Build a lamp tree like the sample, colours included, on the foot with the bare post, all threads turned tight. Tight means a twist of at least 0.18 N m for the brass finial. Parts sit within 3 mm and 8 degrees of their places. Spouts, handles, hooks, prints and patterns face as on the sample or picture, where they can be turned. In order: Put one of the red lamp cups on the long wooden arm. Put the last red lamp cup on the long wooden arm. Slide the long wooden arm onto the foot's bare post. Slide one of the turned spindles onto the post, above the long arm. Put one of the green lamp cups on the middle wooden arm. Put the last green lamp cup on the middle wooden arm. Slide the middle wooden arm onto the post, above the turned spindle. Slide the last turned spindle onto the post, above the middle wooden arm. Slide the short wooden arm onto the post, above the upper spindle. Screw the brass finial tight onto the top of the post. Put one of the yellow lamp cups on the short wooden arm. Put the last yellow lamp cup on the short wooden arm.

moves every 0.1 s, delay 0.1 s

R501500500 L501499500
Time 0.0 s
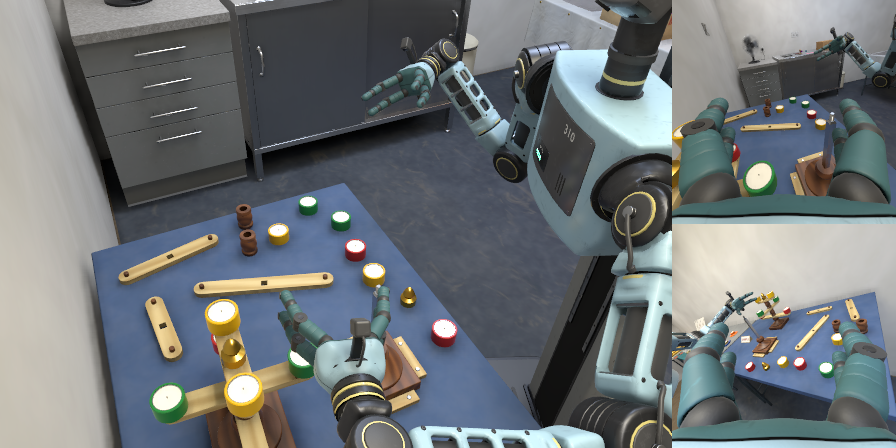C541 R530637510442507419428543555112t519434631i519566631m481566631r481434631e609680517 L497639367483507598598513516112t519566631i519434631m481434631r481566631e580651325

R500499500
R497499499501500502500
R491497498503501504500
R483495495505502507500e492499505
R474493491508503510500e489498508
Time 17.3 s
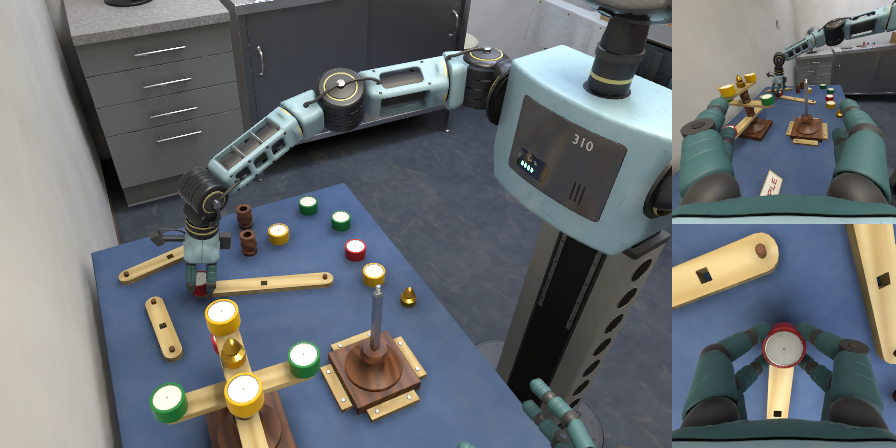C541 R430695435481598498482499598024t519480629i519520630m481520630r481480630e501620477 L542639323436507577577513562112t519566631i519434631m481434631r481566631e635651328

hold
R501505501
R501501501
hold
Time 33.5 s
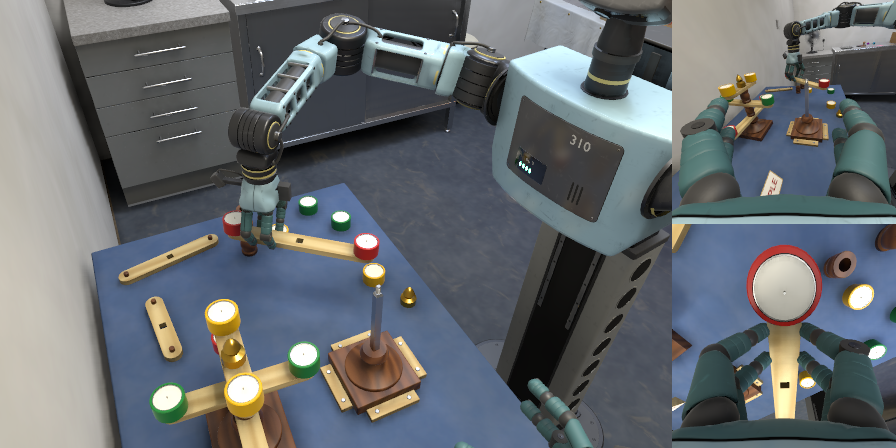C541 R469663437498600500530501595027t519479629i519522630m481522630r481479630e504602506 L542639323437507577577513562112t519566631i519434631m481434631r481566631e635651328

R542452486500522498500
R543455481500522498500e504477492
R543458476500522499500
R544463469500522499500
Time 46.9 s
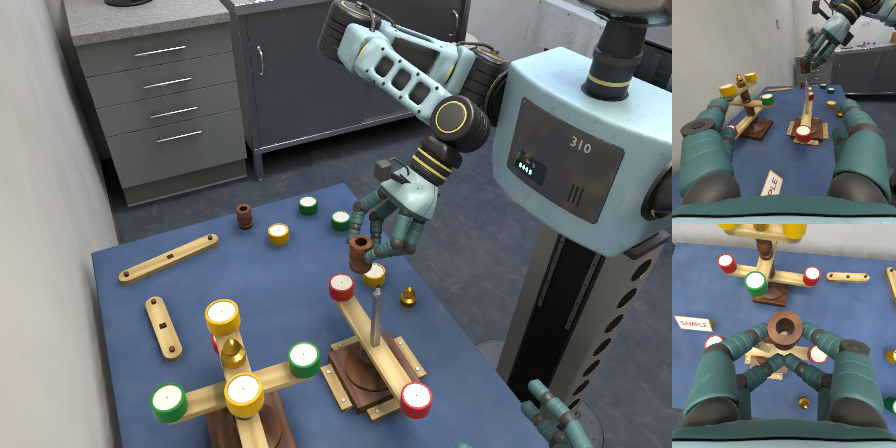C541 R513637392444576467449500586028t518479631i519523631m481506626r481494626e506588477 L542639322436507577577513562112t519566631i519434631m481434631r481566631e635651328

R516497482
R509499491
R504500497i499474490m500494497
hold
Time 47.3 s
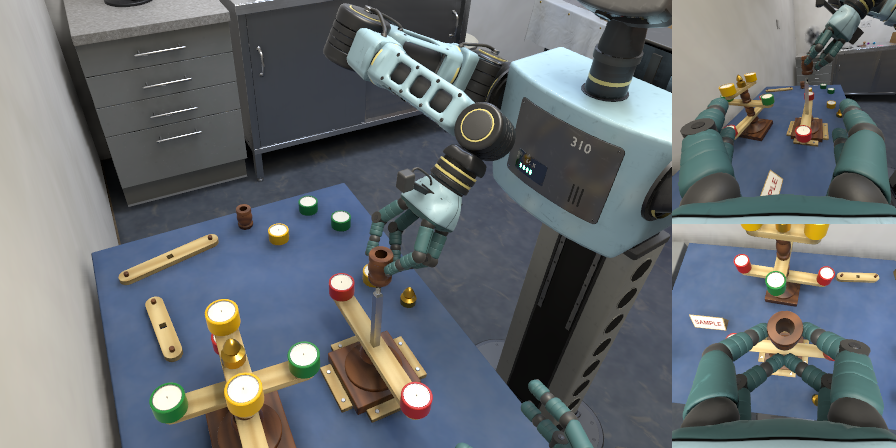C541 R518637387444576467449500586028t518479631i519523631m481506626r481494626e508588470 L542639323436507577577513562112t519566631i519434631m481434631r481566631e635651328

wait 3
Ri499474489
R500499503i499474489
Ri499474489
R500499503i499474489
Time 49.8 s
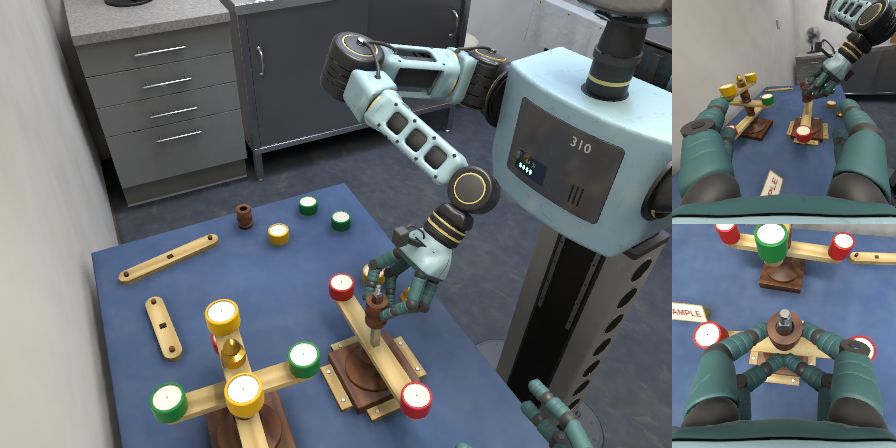C541 R517664387442575467449499586028t518479631i519523631m481506626r481494626e506600464 L542639323436507577577513562112t519566631i519434631m481434631r481566631e635651328

R500525501i498473489
R500518501i498473489
R500512501i497473489
R501507502t501515496i497473489
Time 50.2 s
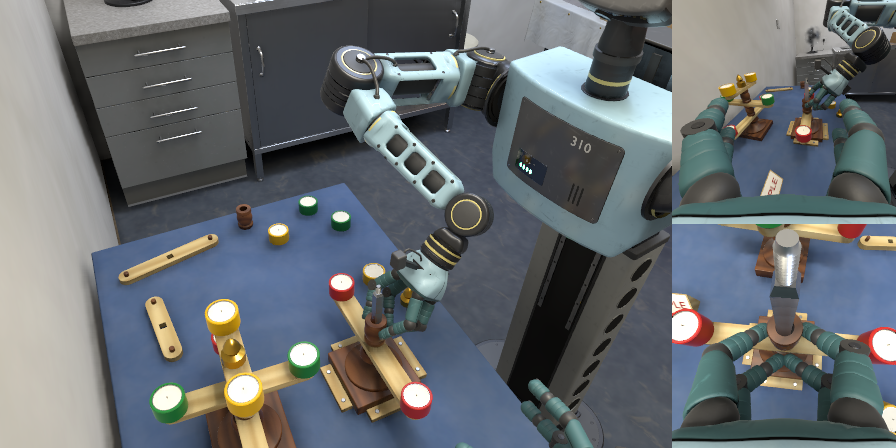C541 R517673387443575467449499586028t518479631i519523631m481506626r481494626e506604462 L542639323436507577577513562112t519566631i519434631m481434631r481566631e635651328

Ri497474489
Ri497474489
R500500501t500515495i497474489
R500500501t500514495i497476490m500496498r500504498
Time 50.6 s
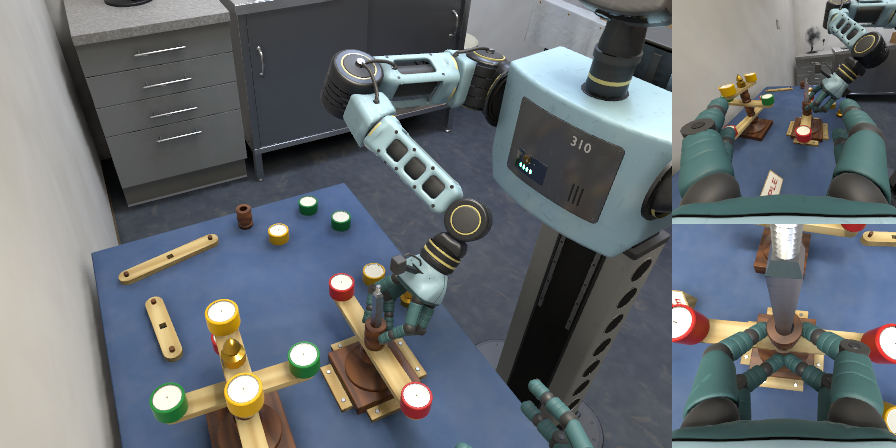C541 R517675387443575467449499586028t519479631i519523631m481506626r481494626e506604462 L542639323436507577577513562112t519566631i519434631m481434631r481566631e635651328

Rt499513496i497477491m500497499
Rt500510497i498483494m500498499r500502499
Rt500503500i499494499m500499500r500501500
Rt500499500i500501500m500501500r500499500
Rt500497500i500503500m500503500r500497500
Rt500495500i500505500m500505500r500495500
Rt500485499i500515499m500521503r500479503
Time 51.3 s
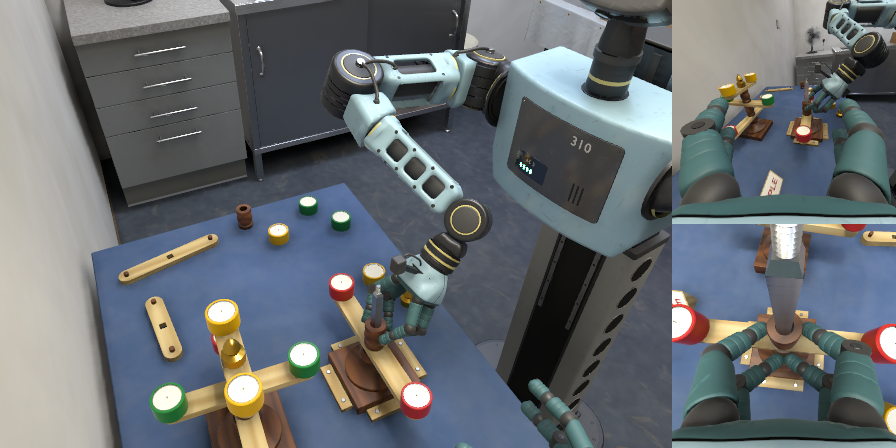C541 R517675387443575467449499586034t519475632i519526631m481509626r481491626e506604462 L542639323436507577577513562112t519566631i519434631m481434631r481566631e635651328

Rt500489499i500512500m500523504r500477504
Ri500506500m500520504r500480504
R501499502m500512502r500488502
R503496503t499500500m500507501
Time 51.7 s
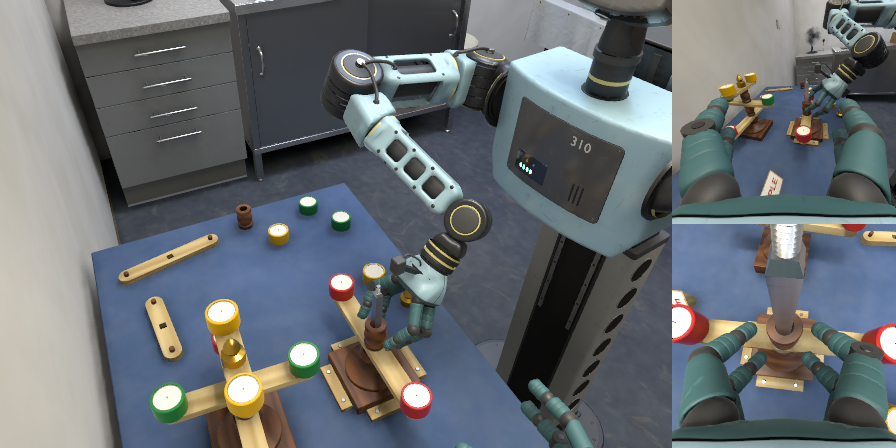C541 R517675387443575467449499586055t519464631i519536631m481531631r481469631e506604462 L542639323436507577577513562112t519566631i519434631m481434631r481566631e635651328

R506492506r500496500
R511487510
R514481514
R515473520502497499500
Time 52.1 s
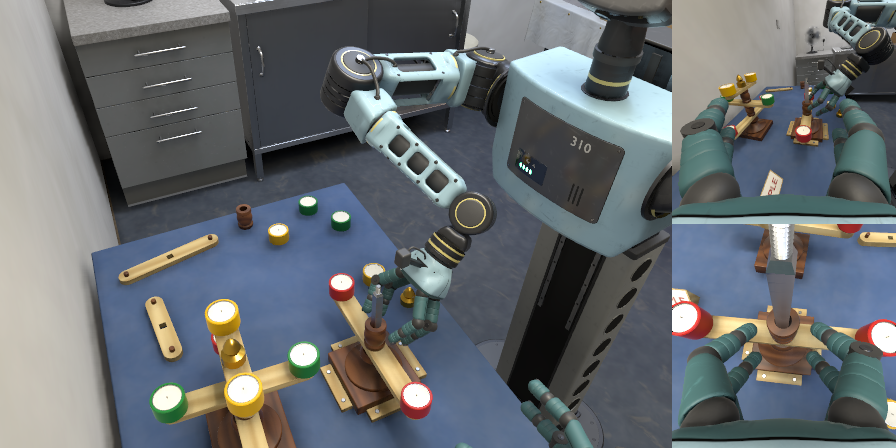C541 R520671390443575467449499586055t518465631i519535631m481534631r481465631e506602463 L542639323436507577577513562112t519566631i519434631m481434631r481566631e635651328

R512466527503493498500
R502461535504490497500
R490460542504489497500
R475464545504489497500
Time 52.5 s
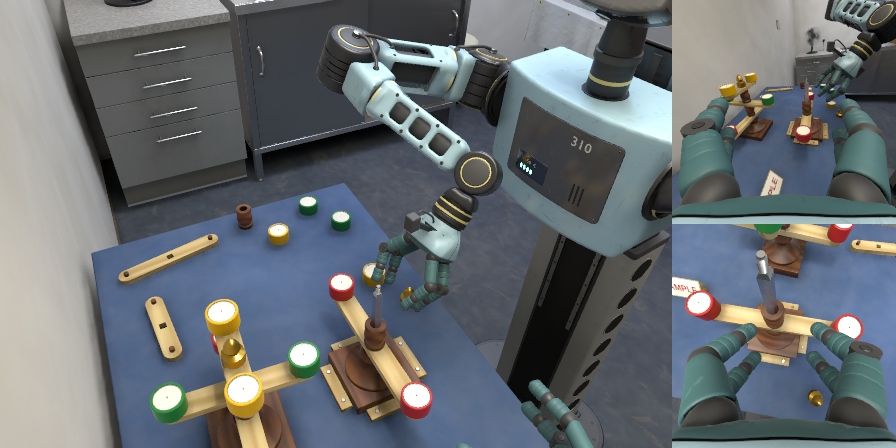C541 R522658400448578464440498580055t518465631i519535631m481535631r481465631e504595477 L542639323436507577577513562112t519566631i519434631m481434631r481566631e635651328

R464471546504490498500
R455479545504490498500e509504588
R452486544505490497500e515513583
R451493544505489497500e521520576
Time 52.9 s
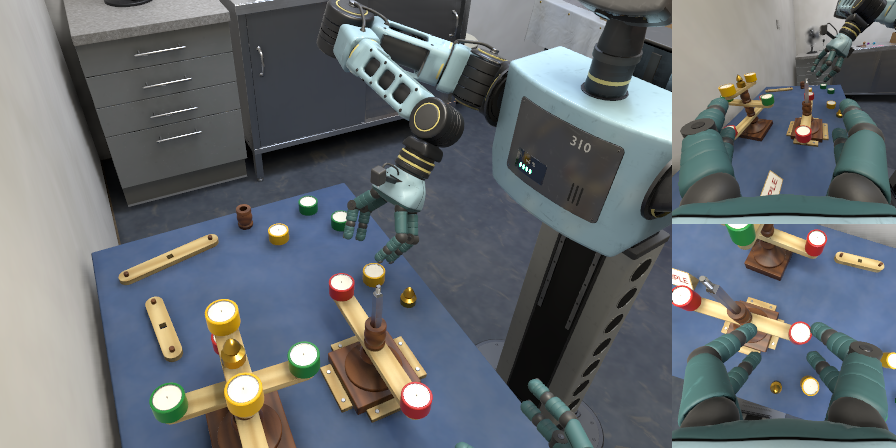C541 R508650416456581461430496572055t518465631i519535631m481535631r481465631e506596508 L542639323436507577577513562112t519566631i519434631m481434631r481566631e635651328

R451498545504489497500
R453504547504489498500
R456509549504490498500
R462516552505490498500
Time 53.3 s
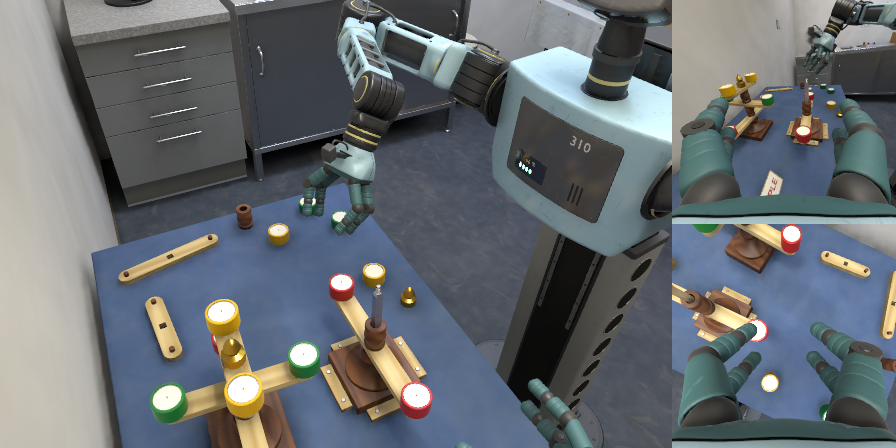C541 R492651432464584460421496561055t518465631i519535631m481535631r481465631e516606531 L542639323436507577577513562112t519566631i519434631m481434631r481566631e635651328

R468521554505490498500
R477526555504489498500
R486529556504489498500
R497532556504489498500
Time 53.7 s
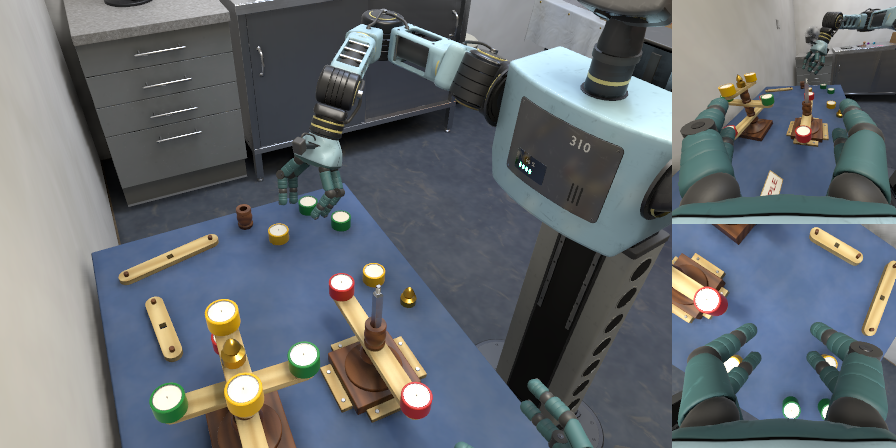C541 R483659451472587459414496550055t518465631i519535631m481535631r481465631e529615544 L542639323436507577577513562112t519566631i519434631m481434631r481566631e635651328

R506535555505489497500
R516536552505489497500e543521520
R522536549505490497500e545519518
R529536546505490497500e547517515
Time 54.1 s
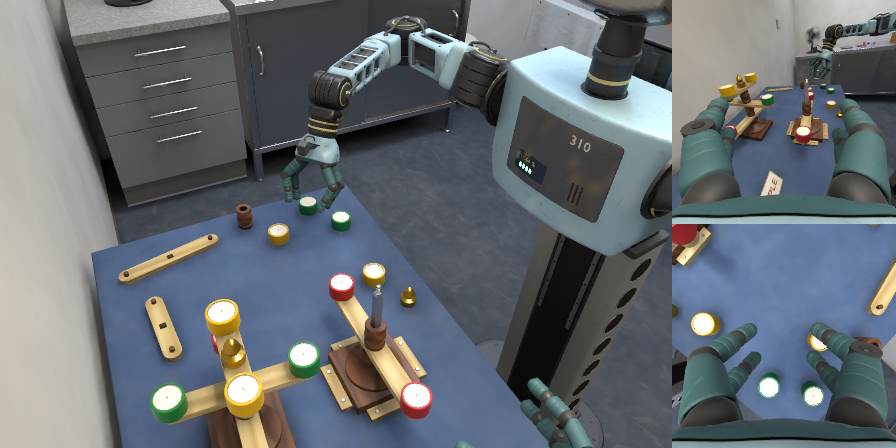C541 R487672470480590461408497538055t518465631i519535631m481535631r481465631e545622552 L542639323436507577577513562112t519566631i519434631m481434631r481566631e635651328

R532535543505489497500
R532532538505489497500
R529528532504489497500
R521522524504489497500
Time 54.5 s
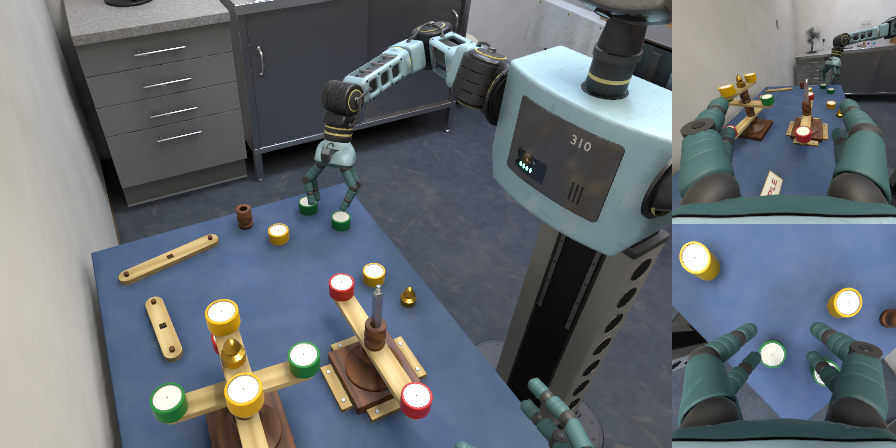C541 R498684484488592463403498526055t518465631i519535631m481535631r481465631e560625555 L542639323436507577577513562112t519566631i519434631m481434631r481566631e635651328

R514516517504490497500
R507509510504493498500
hold
hold
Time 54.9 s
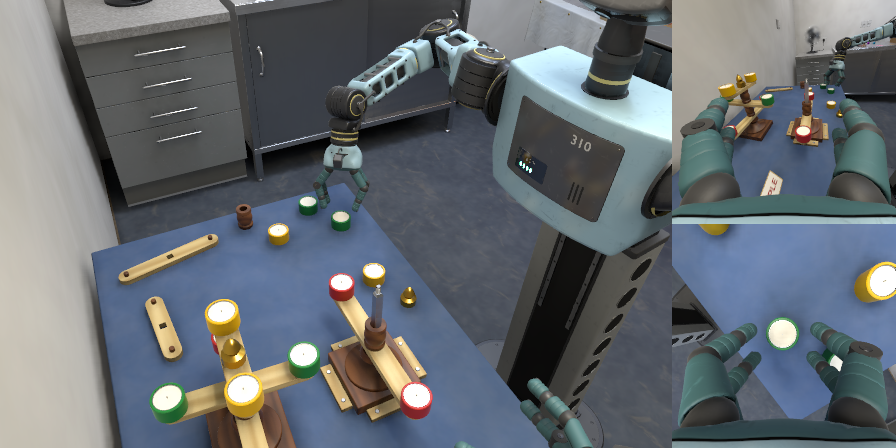C541 R501688488494594466401500516055t518465631i519535631m481535631r481465631e562624555 L542639323436507577577513562112t519566631i519434631m481434631r481566631e635651328

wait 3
R501500500
R501500499
hold
hold
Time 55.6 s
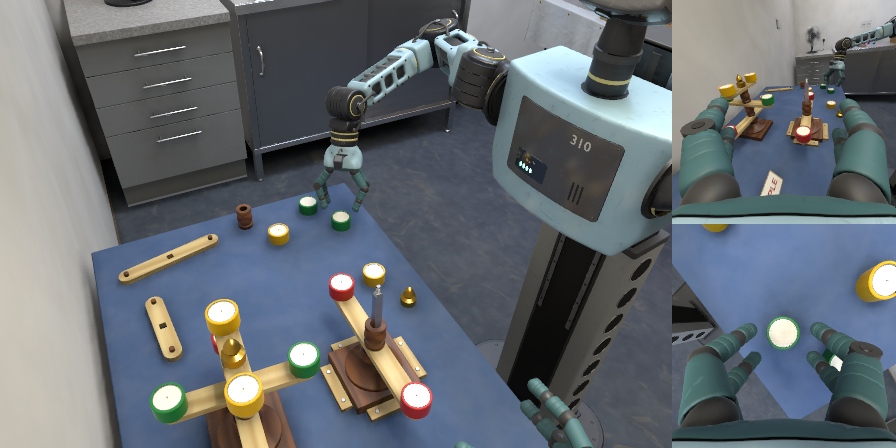C541 R501688488494594467401500517055t518465631i519535631m481535631r481465631e562624555 L542639323436507577577513562112t519566631i519434631m481434631r481566631e635651328

hold
R501508499499500500500t500501500i500499500m500499500r500501500e498503499
R501516497t500505500i500492499m500492499r500508499e495503499
R501522496t500501500i500499500m500499500r500501500e493503499
R501521496t500507500i500490499m500490499r500510499
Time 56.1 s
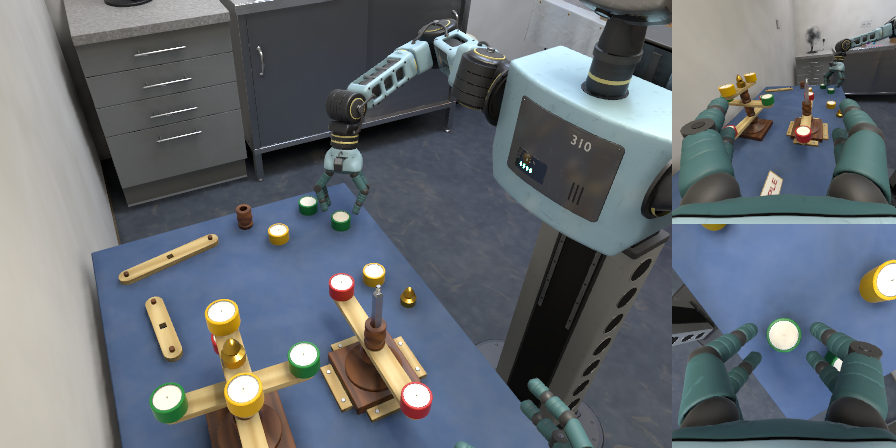C541 R502692487494594466401500517049t518467631i519532631m481531631r481468631e560625555 L542639323436507577577513562112t519566631i519434631m481434631r481566631e635651328

R501516497t500499500i500502500m500502500r500498500
R501511498t500499500
R501506499r500496501
hold
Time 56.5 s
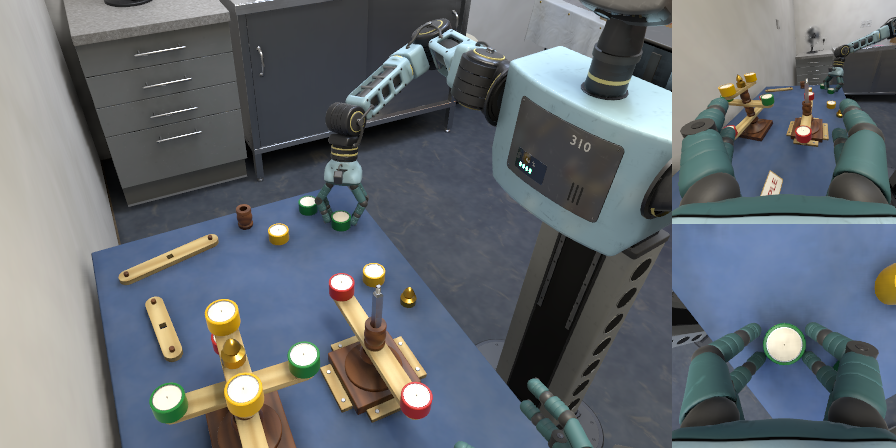C541 R501698486494594466401500516048t518467631i519532631m481531631r481469630e558625555 L542639323436507577577513562112t519566631i519434631m481434631r481566631e635651328

hold
hold
Rt500506501i500494501m500494501r500506500
Rt500512501i500488501m500488501r500512500
Rt500512500i500488500r500512500
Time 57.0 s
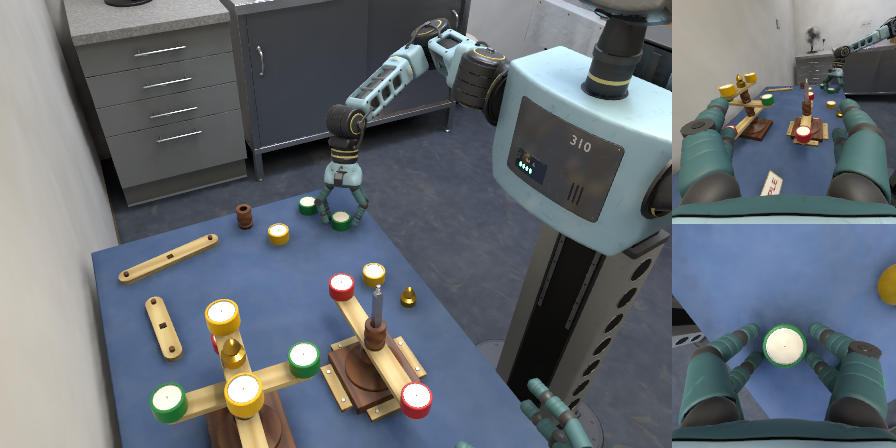C541 R502698486494594466401500517045t518470631i519531631m481530631r481470631e558624555 L542639323436507577577513562112t519566631i519434631m481434631r481566631e635651328

Rt500504499i500495499m500495499r500506499
Rt500514495i500479493m500479492r500521493
Rt500525489i500464482m500463481r500536482
R500499500t500530485i500458474m500457473r500542474
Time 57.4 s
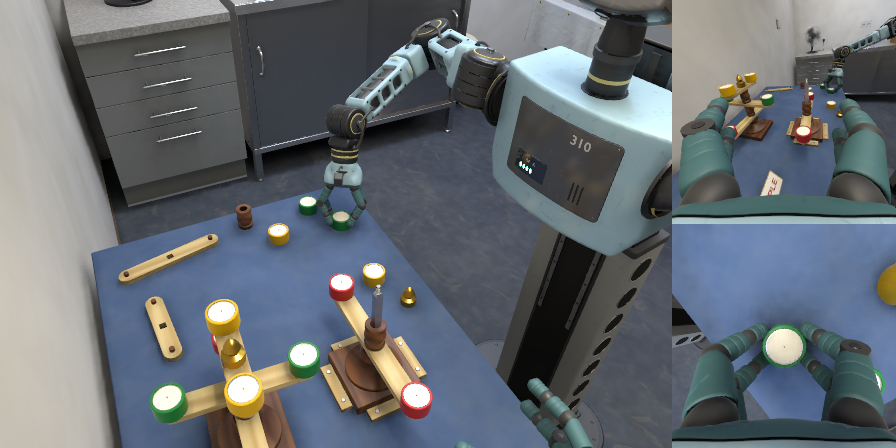C541 R502698486494594466401500517027t518478630i519522631m481522631r481479631e558624555 L542639323436507577577513562112t519566631i519434631m481434631r481566631e635651328

R499495500t500527487i500460476m500459475r500540475
R496490500t499525488i500462477m500461476r500539476
R490483498t499524489i500462478m500462477r500538477
R482479497500501500500i500463479m500462478
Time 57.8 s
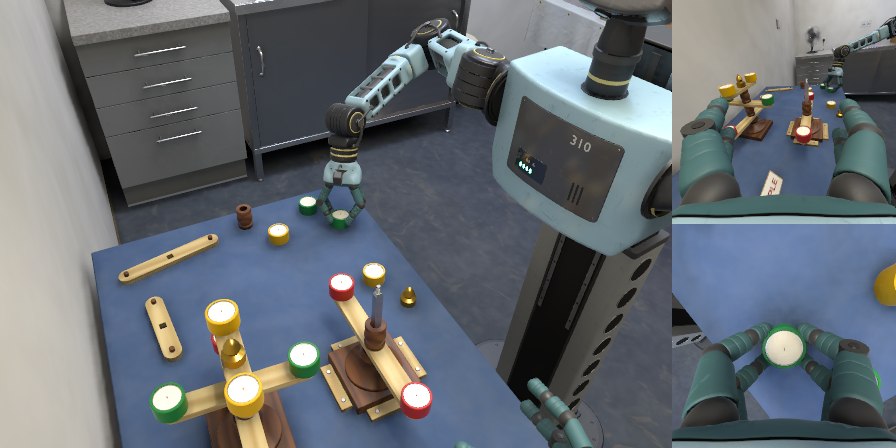C541 R501696486494594466401500517024t519480629i519521630m481520630r481480630e557624555 L542639323436507577577513562112t519566631i519434631m481434631r481566631e635651328

R471474494500505500500
R461472493500510499500
R453470491501516499500
R447471489502520499500t499523489r500537478
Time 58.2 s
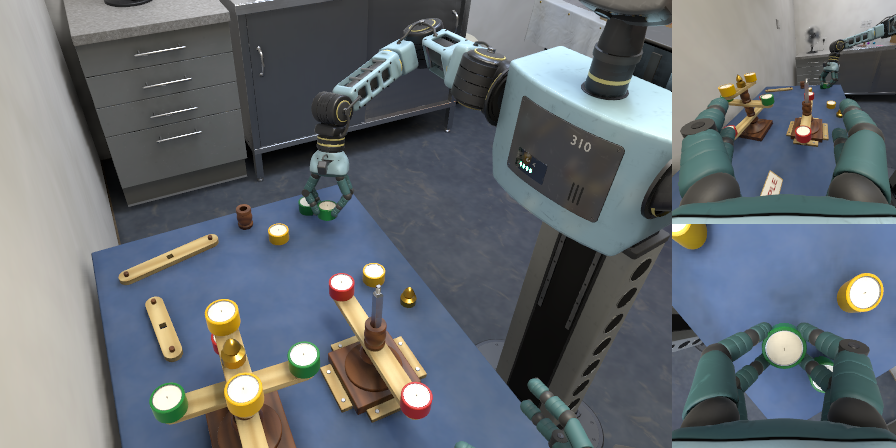C541 R490687484493594467403501524024t519480629i519521630m481521630r481480630e547622553 L542639323436507577577513562112t519566631i519434631m481434631r481566631e635651328

R443473488502523499500
R441476488502524499500
R439480488502524500500
R439485487502524500500
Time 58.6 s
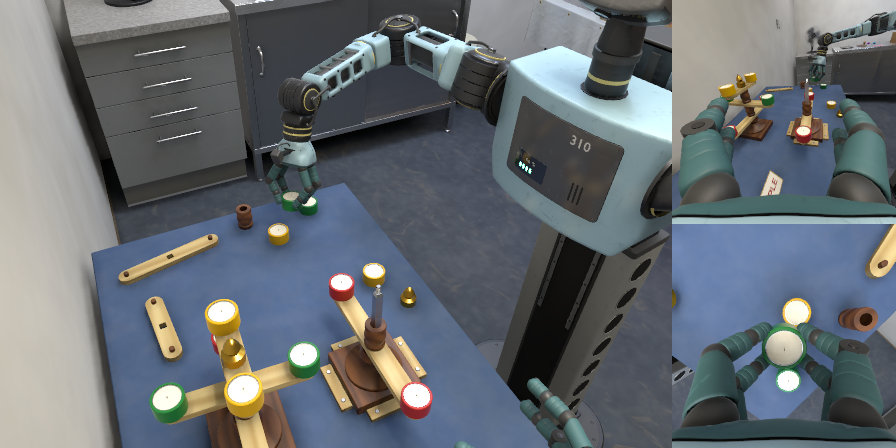C541 R469678480487595472413502549024t520480629i519521630m481520630r481480630e531617545 L542639323436507577577513562112t519566631i519434631m481434631r481566631e635651328

R438492487502524500500e456482462
R437499487502524500500e457482457
R438509488502524500500
R442519489503524500500
